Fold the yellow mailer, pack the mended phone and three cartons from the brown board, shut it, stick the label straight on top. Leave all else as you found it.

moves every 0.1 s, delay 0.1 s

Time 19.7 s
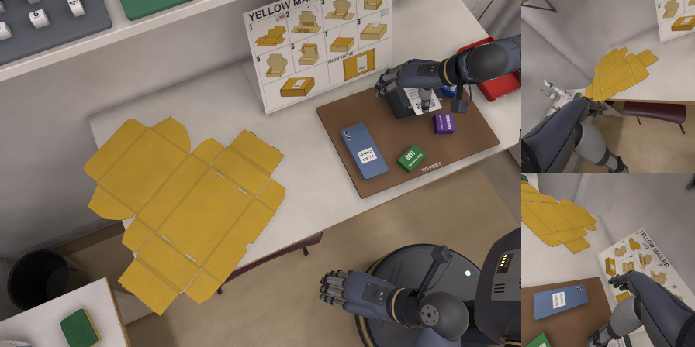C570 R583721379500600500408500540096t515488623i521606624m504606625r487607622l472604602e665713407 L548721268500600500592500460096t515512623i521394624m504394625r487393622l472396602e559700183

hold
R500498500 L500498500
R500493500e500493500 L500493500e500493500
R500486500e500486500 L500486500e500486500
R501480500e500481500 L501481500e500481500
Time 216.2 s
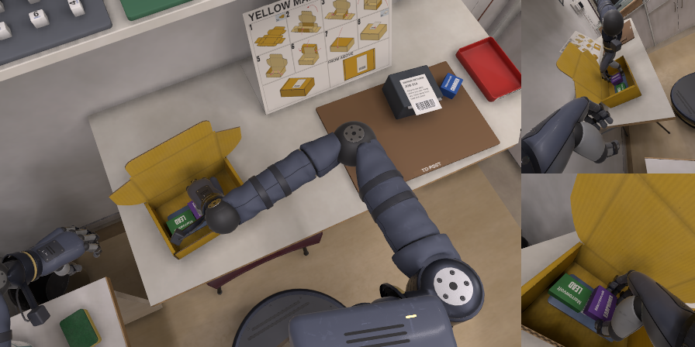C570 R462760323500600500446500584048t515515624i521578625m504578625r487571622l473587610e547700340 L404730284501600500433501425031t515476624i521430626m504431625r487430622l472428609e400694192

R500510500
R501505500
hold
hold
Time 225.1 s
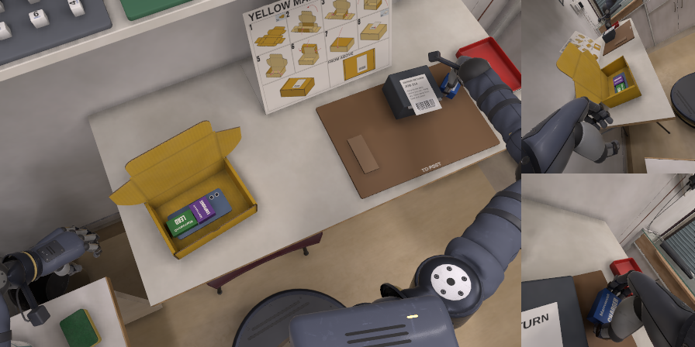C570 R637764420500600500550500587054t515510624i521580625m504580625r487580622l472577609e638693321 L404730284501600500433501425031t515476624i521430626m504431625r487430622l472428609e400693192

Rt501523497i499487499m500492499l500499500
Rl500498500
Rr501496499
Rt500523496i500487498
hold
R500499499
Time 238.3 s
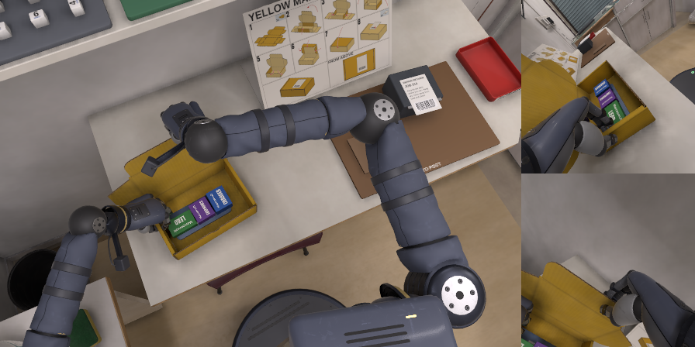C570 R455706345493600507445491583000t516540624i523552625m504553624r487553622l473554609e550673341 L436756309500600500415500447004t516465625i523447626m504446625r487446622l472448610e401708221

L500502500
R501499499502501502500 L500504500
R506500493512500512500 L500505500
R511503487522499522500r501494497
R511506486527498526500e525513509 Lm500507497l502503499
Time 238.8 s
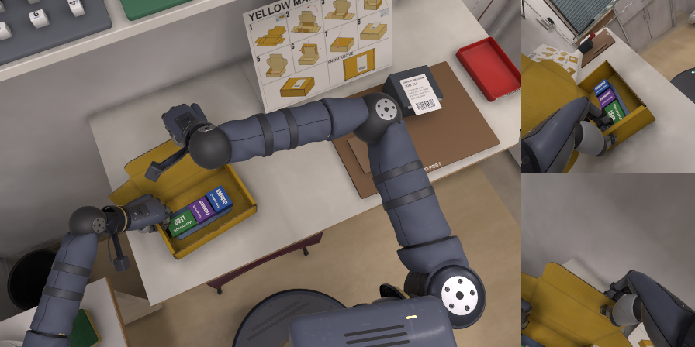C570 R456706344486598515446480582000t516540624i522552625m504553624r487553622l473554610e553674342 L436756309500600501415500447004t516465624i523447626m504446625r487446622l472448610e401708221

R509510489527497527500e517516506
R506514493527496526500e511525505
R504518496527495524500e506533504
R502521499527495524500e501537501 Le500501499
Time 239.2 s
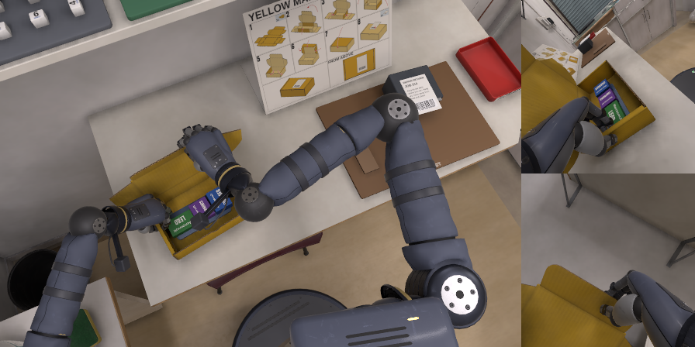C570 R459707340449571548460431560000t516541624i523553625m504553624r487553621l473556610e562681345 L436756309500600501415500447004t515465624i523447626m504446625r487446622l472448610e402708221

R500525502527494523500t503532483i497480490l500495498e497538499 Le500501499
R498527505528495522500e492536497
R495529509528497520500e484537493
R494527510524499517500e484538491 L500504500
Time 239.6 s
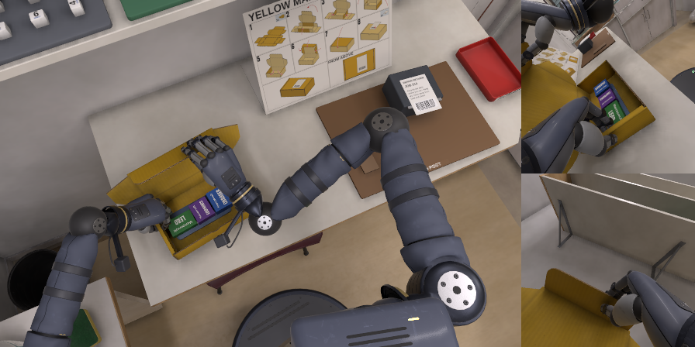C570 R459712340427525564486403522000t515542623i520554625m504554624r487553621l472555609e561695345 L436756309500600501415500447004t515465624i523447626m504446625r487446622l472448610e401708221

R496519506513500509500e490526493
R498510503504500503500 Lr502507497
hold
R499504502
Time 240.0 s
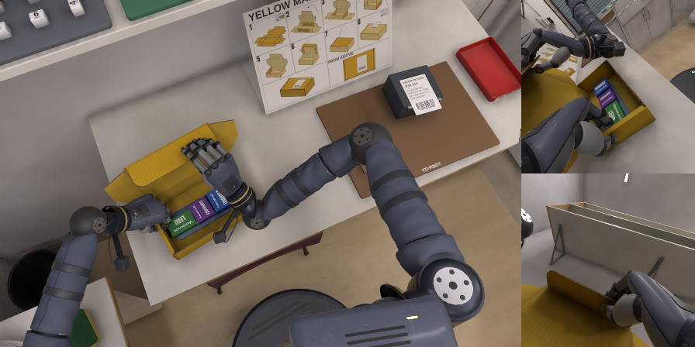C570 R458717342424498566501400498000t515542623i519554625m504554624r487553621l472554609e557705343 L436756309500600501415500447004t515465625i523447626m504446625r487447622l472448610e401708221

L499501501500500500500
hold
L500501501
hold
Rt504524489i501484493m501493497r501495498l500498500 Lt504472488i497516493m501505498r500505498l501502499
R500503501t501508497i501495498m500498499r500498499l500499500 Lt501490497i499505498m500502499r500502499l500501500
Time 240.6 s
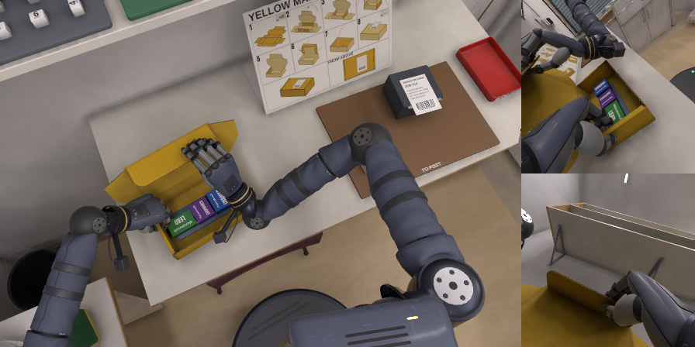C570 R458717342425498566501400497000t515542624i519554625m504554624r487553621l472554609e557705343 L436756309500600501415500447004t516465625i523447626m504446625r488447622l473448610e401708222

R501501499497500499500t500499500i499501500m500501500r500501500l500501500 Lt500501500i500499500m500499500r500499500l500499500
R503496494491500495500t499498500i497502500m500502500r500502500l500502500 Lt500502500i500498500m500498500r500498500l500498500
R506491490484500491500t500497500i499503500m500503500r500503500l500502500 L499501500t500502500i500497500m500496500r500496500l500497500
R508486488479502487500t500496500i499504500m500504500r500504500l500502500e513481506 L500500499t500503500i500496500m500495500r501495500l501497500
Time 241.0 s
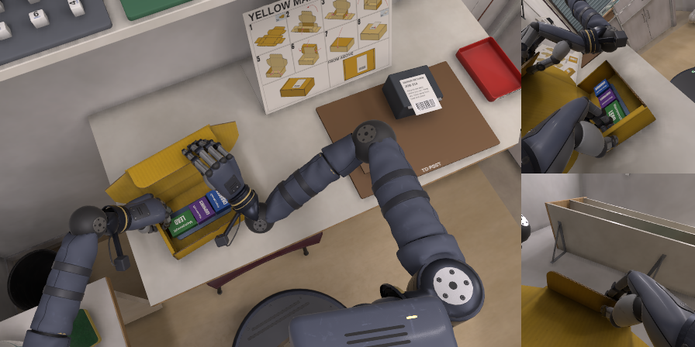C570 R459716340424507565496400506002t515539624i519556626m504556625r487556622l472556609e558704343 L436756309500600501415500447008t516468625i523445626m504444625r488445622l473447609e401708222

R508483488475503483500t500488500i500514500m500513500r500514500l500515499e510476505 L500498499499499499500t500510499i501483500m500488500r501489500l500483500
R505479491474505481500t500488500i501512499l500515500e506474504 L500493499t499507499i499487499m500489500r500491499
R505476494474505480500i501508499r501509500l499514499e504471503 L500486500i498492499r499491500l499489500
R515475494475502483500i501502500l500504500e514470503 L498477499500498500500i498499500r499495500l500495499e499496500
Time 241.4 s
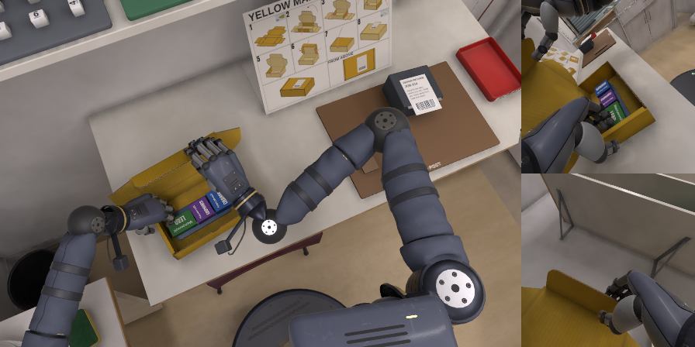C570 R462709335435549559473414543025t515528624i520568625m504568625r487568622l472570609e563694346 L436754309501600500416500446029t515476624i523431625m504433625r488435621l473431610e401707221

R528477495475498487500t500498500e533474504 L494470497498493498500e497489496
R538486510474493492500e563485502 L484471495494483493500e495483488
R543498527471490495500e586496496 L474475492490473489500e495486480
R543507536469490498500e587501487 L469479491488468487500e497494488
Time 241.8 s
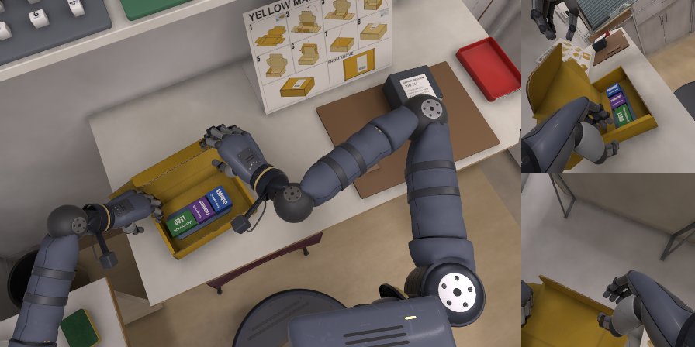C570 R475703336444577530456442568029t515525624i520569625m504569625r488570622l472572609e578684347 L431742307508600495427502431030t515476624i521431626m504431625r487431622l473428609e400702219

R539512538468492500500 L468482491489467487500t500499501e497491478
R531520540469497502500 L468484492490467486500
R524528540471502503500 L469485495492467486500
R520534541472505503500 L474488502495468485500
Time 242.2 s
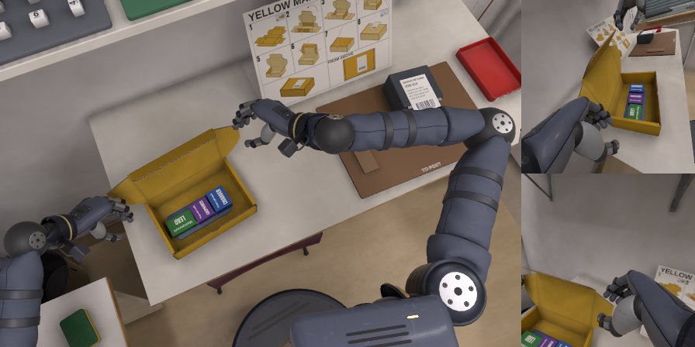C570 R491709351443581487450477583029t515525624i520569625m504569625r488570622l472572609e609685341 L418734303534594489470500405029t515475625i521431626m504431625r487431622l473428609e399698209

R516536539475505504500 L480491508497468484500
R505537527483504503500 L484493513500467483500
R495533515491502501500 L487495515502467483500
R493520505497501500500 L488496515503467484500
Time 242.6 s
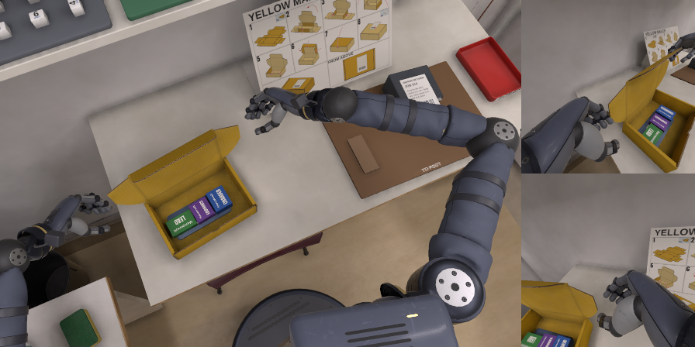C570 R495724365438571467455503589029t515525624i520569625m504569625r488570622l472572609e614692339 L410729308556582510519499402029t515475625i521431626m504431625r487431622l473428609e399698201

L489496515503469485500e501496487
L495497509502481490500e500494494
R501500500 Le500498498
hold
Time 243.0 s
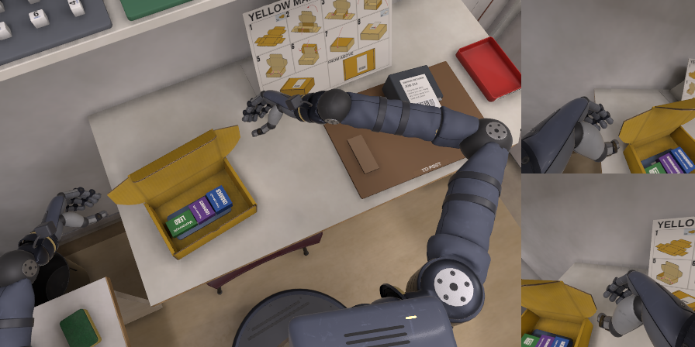C570 R493727365438571466456504590029t515525624i520569625m504569625r488570622l472572609e612694339 L407728313562570534552496415029t515475625i521431626m504431625r487431622l473428609e399696197

hold
hold
hold
R490499499498497499500 L506499508499502499500
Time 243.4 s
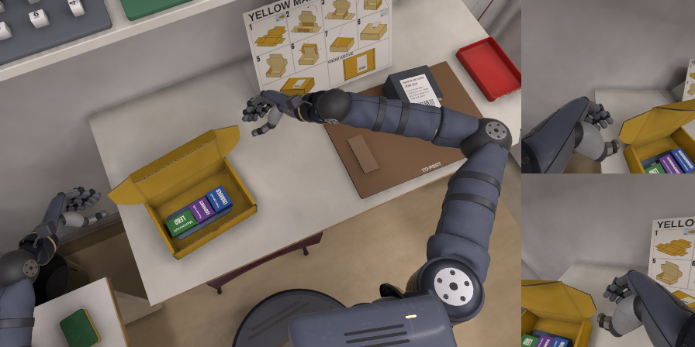C570 R493728366438571466456504590029t515525624i520569625m504569625r488570622l472572609e612694339 L407728314562570534552495415029t515475625i521431626m504431625r487431622l473428609e399697197

R480500498496494498500e477497510 L512500515497504498500
R477501497497495498500e479495509 L513501515497503498500
R481501496 L513501511
R485499492500499500500 L514499507
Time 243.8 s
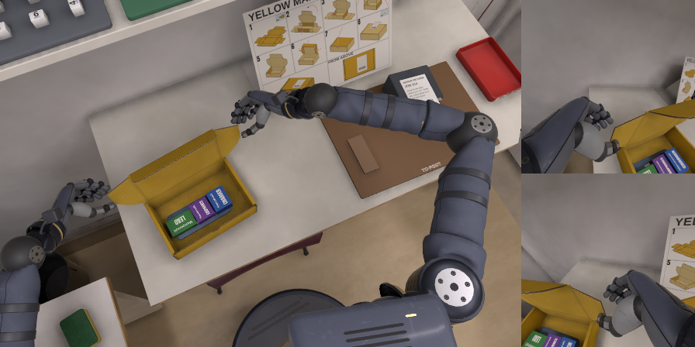C570 R485728364442571460450509586029t515525624i520569625m504569625r488570622l472572609e605693342 L412728319565570529548491413029t515475625i521431626m504431625r487431622l473428609e399698202

R488498491 L514499505
R493499495 L509500504
hold
hold
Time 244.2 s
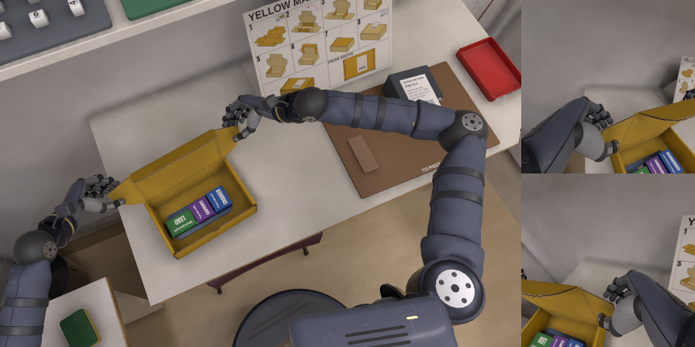C570 R481728361442571459450509586029t515525624i520569625m504569625r488570622l472572609e601693344 L416728321565570529548492413029t515475625i521431626m504431625r487431622l473428609e399698205

hold
L500499499
hold
hold
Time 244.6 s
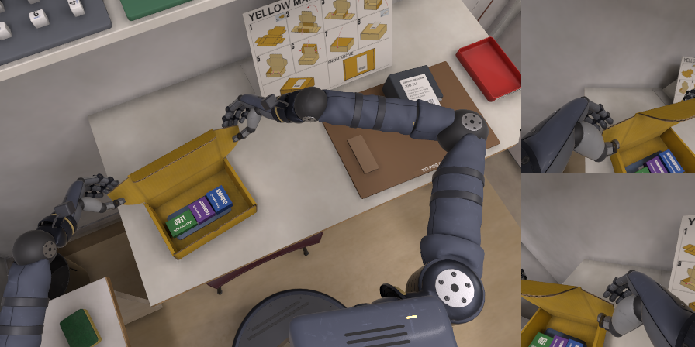C570 R481727361442571459450508586029t515525624i520569625m504569625r488570622l472572609e601693344 L416728321565570530548492413029t515475625i521431626m504431625r487431622l473428609e399698205

L500500499
hold
hold
R500500500
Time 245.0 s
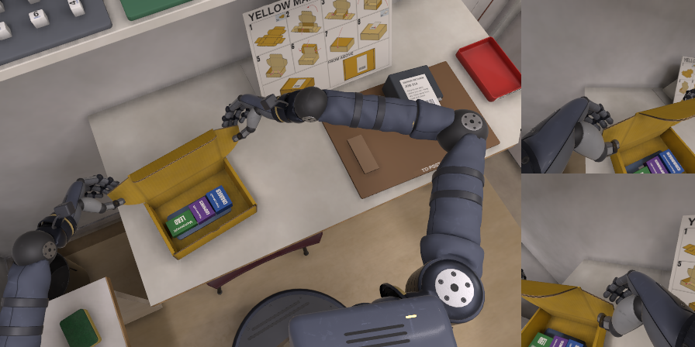C570 R481727362442571459450508586029t515525624i520569625m504569625r488570622l472572609e601693344 L416728321565570530548492413029t515475625i521431626m504431625r487431622l473428609e399698205

hold
Rt500504501i501495500m500496501r500495500l500495500 Lt500494500i500506500m500505500r500505500l500505500
hold
Rt500504500i500494500m500495500r500495500l500495500 Lt500494499i500506499m500505500r500505500l500505500
Rt500505500i500494500m500494500r500495500l500495500 Lt500494499i500506499m500505500r500506500l500504500
Rt500505500i500495500m500494500r500495500l500495500 Lt500495500i500505500m500505500r500505500l500504500
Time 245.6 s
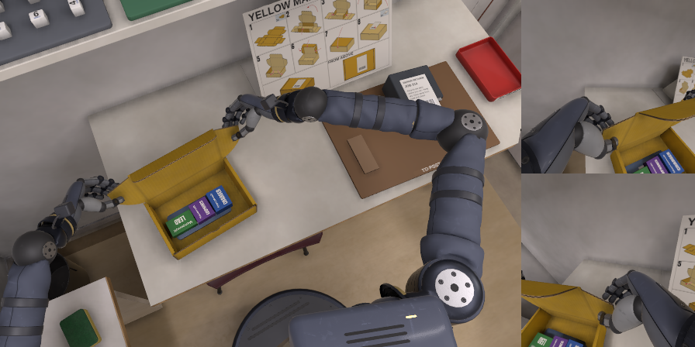C570 R481728362442571459450508586021t515529625i521564626m504565626r488565622l472567609e601693344 L416728321565570529548492413018t515470625i521437625m504436625r487435622l473433609e399698205

Rt500505500i500494500m500495500r500495500l500495500 Lm500505500r500506500l500504500
Rt500505500i500494500m500494500r500494500l500495500 Lt500497500i500504500m500505500r500506500l500504500
Rt500505500i500494500m500494500r500495500l500495500 Lt500495500i500505500m500505500r500506500l500504500
Rt500505500i500494500m500494500r500494500l500495500 Lt500495500i500505500m500505500r500506500l500504500
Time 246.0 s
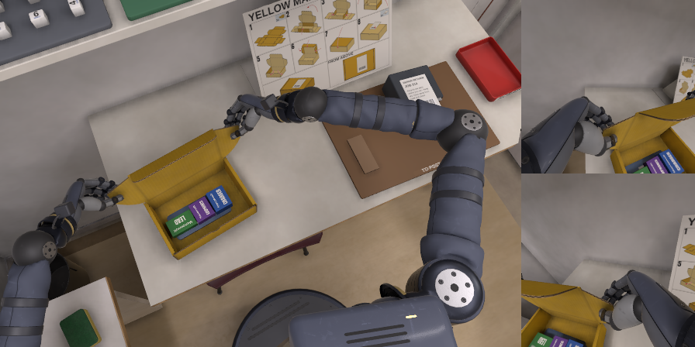C570 R481728362442571459450509586008t515535625i521557626m504559626r488559622l472561609e601693344 L416728321565570529548492413008t515465625i521442625m504442625r487443622l473438609e399698205

Rt500506500i500495500m500494500r500494500l500495500 Lt500495500i500505500m500505500r500505500l500504500
Rt500502499i500498499m500499499r500493500l500493500 Lt500499500i500503500m500501500r500505500l500506500
Rt501510496i499494497m500498498l500493500 Lt501491497i499504498m500501499l500507500
Rt502518492i499491495m501497497r500497499 Lt502482493i499508496m500502498r501503499
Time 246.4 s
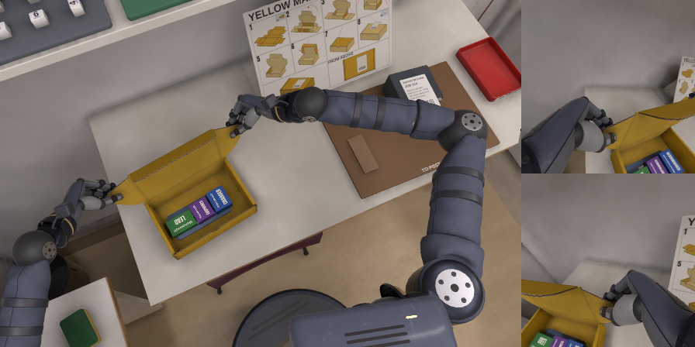C570 R481727362442571459450508586000t515537625i521553626m504553626r488551622l472554609e601693344 L416728321565570530548492413001t515462625i521446626m504447626r487449622l473443609e399698205

Rt503523490i499489495m501495497r500496498 Lt502477490i499510495m500504497
Rt502521491 Lt502479491r501503498
Rt502520492i499488495m500496498r501496498 Lt502479491i499512495m500505498r500504498l500502500
hold
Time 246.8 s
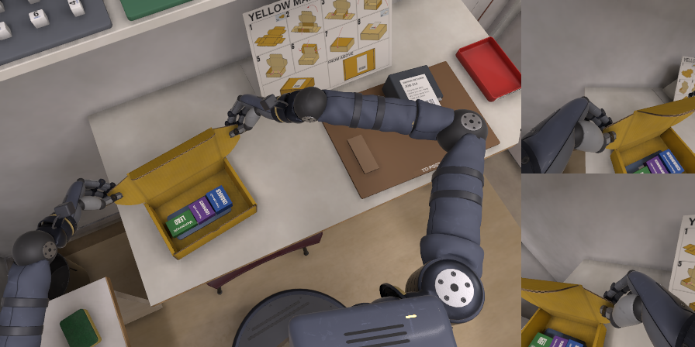C570 R481728362442571459450508586000t515540624i521553625m505552624r487550622l472549609e601693344 L416728321565570529548492413000t516459624i521446625m504447624r488449622l473448609e399698205

Lm501505498
hold
R501500498500504499500 L501500498499496500500
R503499494500510499500 L503500496499489501500
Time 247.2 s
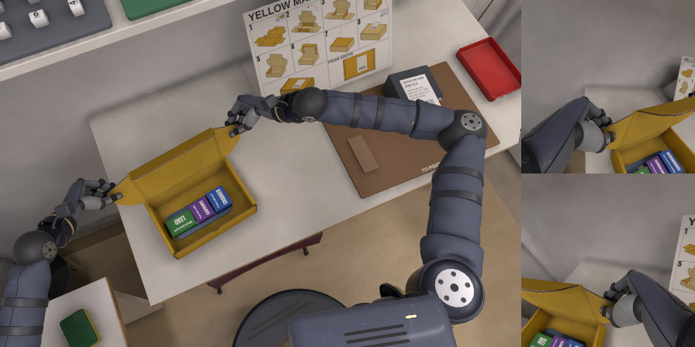C570 R481728362442571460451509586000t516539624i522553625m504552624r487550622l472549609e601693344 L416728321565570530549492413000t516459624i520446625m504447625r487449622l473450609e399698205

R504499490500516499500 L507500492499483502500
R504499488501520498500e498509500 L510500490498478501500
R503499487501522498500e492513501 L512500490498475501500e501504493
R500500485501526498500e482509504 L515500491498470502500e501514503
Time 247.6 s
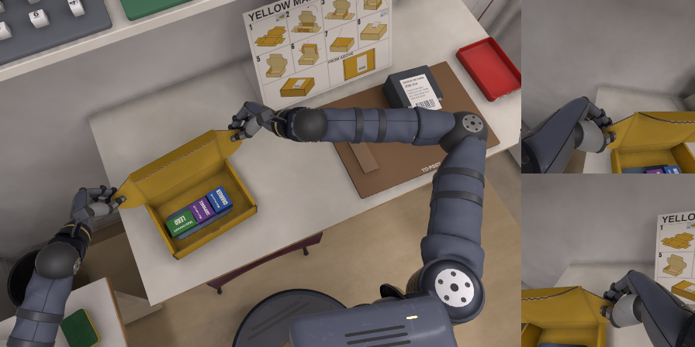C570 R483727358436573476474508596000t515539624i522552625m504552624r487550622l472549609e601694344 L419727318553572545571491430000t515459624i520447625m504447625r487449622l473450609e399695200

R498499482501531498500e467505508 L518500492498465502500t501480492r502506498e500514517
R495499480501532498500e453503509 L521500494499463502500
R492499481501532498500e441502507 L521500498499464502500
R493499487501522499500 L516499500499474501500
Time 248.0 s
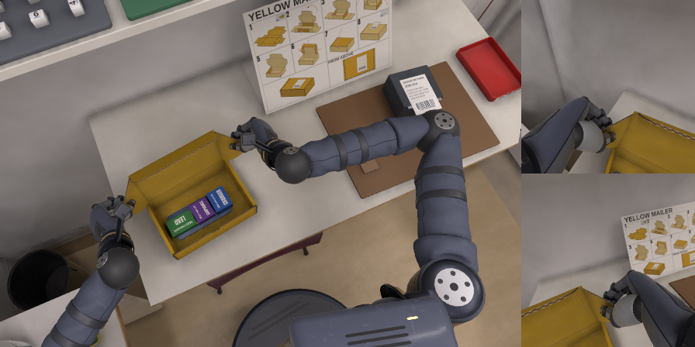C570 R483727352434574508519506598000t515539624i522553625m504552624r487550622l472549609e589697346 L425727315521575563597494475000t515460624i520446625m504447625r488450622l473450609e399701207

R495500494501509499500 L508500501499489501500
hold
hold
R501501494499494500500t501517493i498488495 L504501497500506499500t501481492i500511496m500503499r500503498
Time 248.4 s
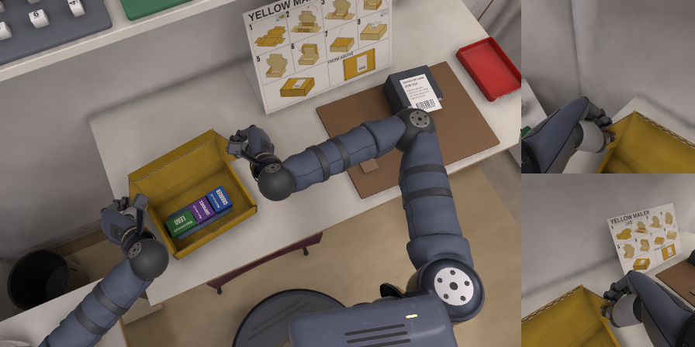C570 R481727351436575519534505594000t516540624i522553625m504552624r488549622l472549609e577697347 L427727315509575565600495491000t515460624i520446625m504448624r488451622l473450609e400703219

R502501491499487501500t500508497i499495498m500498499r500499499 L506501494500513498500t500491497i500505498m500501499r500501499
R502500489498480501500t500499500i501500500m500501500r500501500 L508501494500519498500t500501500i499500500m500499500r500499500
R500499488498475501500t500498500i501501500m500502500r500503500l500502500 L510500496501524498500t500502500i499499500m500498500r500497501l500498500
R498500490498471502500t500497500i501501499m500503500r500504501l500504500e536497495 L511500497501529498500t499503500i500499499m500497500r500496501l500496500
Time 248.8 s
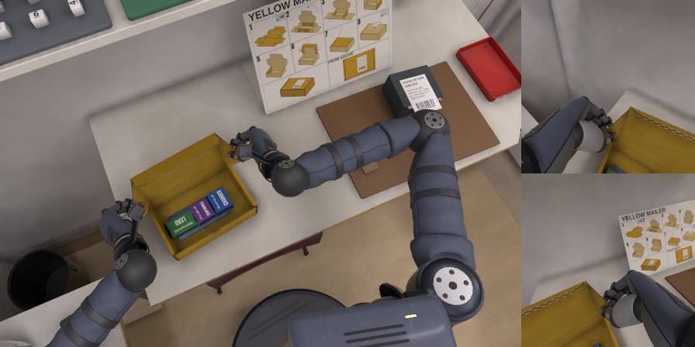C570 R482727347433574504513507599002t516538624i522557627m504552624r488549621l472549609e585698346 L429727313524574562595493471002t516461625i520442626m504446625r488451621l473450609e399702211

R496501491498468502500t499497499i500500498m500504500r500505500l500505500e534495494 L510501499501532497500t499503500i500500499m500496500r500495500l500495500
R494501491498467502500t498493499i500506499m500510501r500514501l499514501e527495494 L509501502501532497500t498507499i501497498m500491500r500486500l499486500
R491501491498467502500t497485499i500512498m500513501r500523501l500521500 L509502504501532497500t497515498i501491497m500484500r500479500l500480500
R490501495498468503500t498482499i500512497m500517501r500518500l499519500 L506502506501531497500t498518498i502487497l499480501
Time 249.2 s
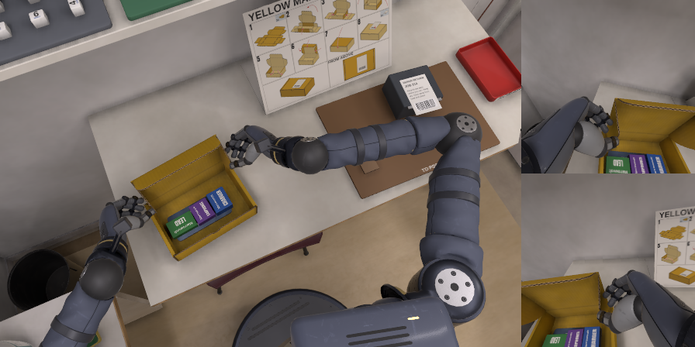C570 R482727343437572473469509595020t516529624i521569627m504560625r488559622l472560610e599696344 L434727312551573546573491432018t516470625i520434626m504439625r488440622l472440609e399699198

R493500499498471503500t499488500i500512497m500515500l500511500 L502500506502527497500t500513500i502484498m500486501
R497499501499480502500t500497500i500508498r500506499l500509500 L501499503502520498500t501505500i502488499r500493499l500492500
R502499501500487502500m500504500 L499499498501513499500
R513499506500490502500l501504499 L490499491501510500500t500499500
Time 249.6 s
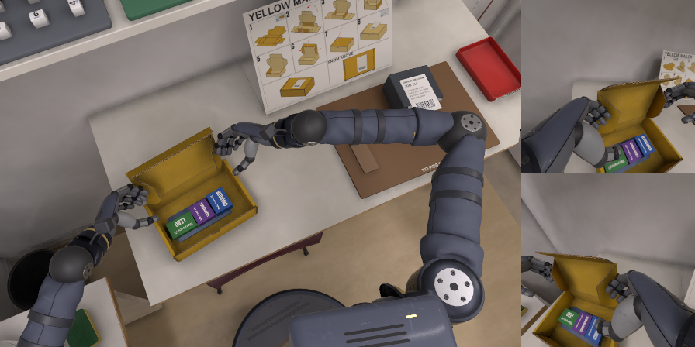C570 R480727341449570450437509578048t515515624i521581623m504577625r488575621l472577610e601694344 L435727313567570526545491411049t515485624i521418623m504423625r488425622l472422610e399699199

R522499513501491500500i501500501 L479499486500509501500i501500501
R521499521506492494500i501499501e507492498 L472499491497508508500
R512499528510493488500i500498502 L470499502494508514500i500502502e498494515
R493499534506490483500i500496501 L473500521488510513500i499504501e497494545
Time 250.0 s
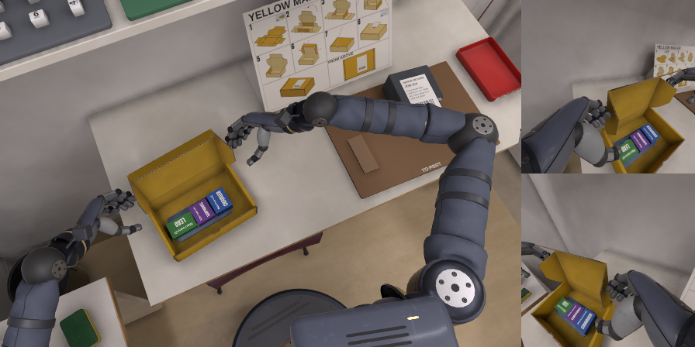C570 R488726348459575449428508569048t515516624i521582624m504577625r488577621l473580609e605693342 L426726308564575516533492406049t515484624i522417624m504423625r488422621l473421609e399698197

R477500534500488480500 L479500535483511508500i499505501
R479500522498492486500i500497500 L488499529487508504500
R491499508
hold
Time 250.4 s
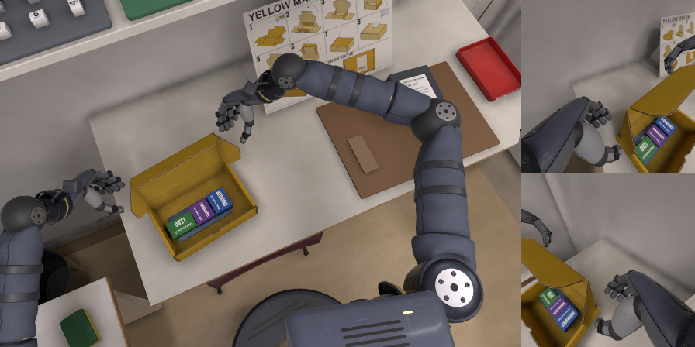C570 R482727360483582445423524560046t515516624i521578625m504577625r488577621l473580609e587688347 L418727319557582493522476405047t515484624i521422625m504423625r488422621l472421609e399696218

R504496496501500501500 L503497496500500501500
L501500499500500501500
R499503502
hold
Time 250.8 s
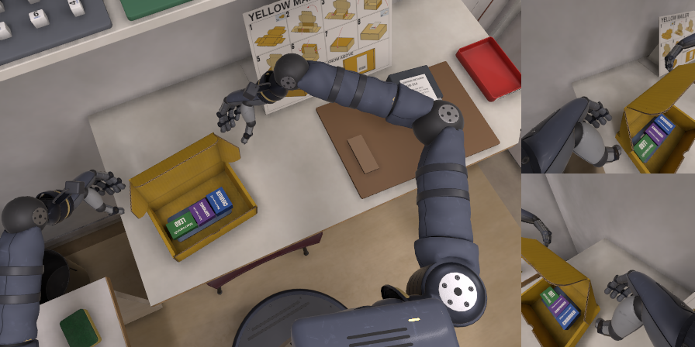C570 R483726359483582446423523560046t515516624i521577625m504577625r488577621l473580609e587688347 L419726318556583493522477405047t515484624i521422626m504423625r488422621l473421609e399696219

hold
L501498499
R501499498
hold
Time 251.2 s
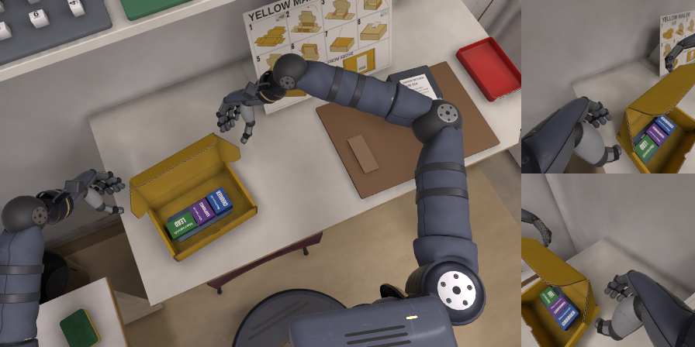C570 R483726359483582446423523560046t515516624i521577625m504577625r488577621l473580609e587688347 L418726318556583493522477405047t515484624i521422626m504423625r488422621l473421609e399696219

R500500500
hold
hold
R494499491505499497500 L509499499500500506500
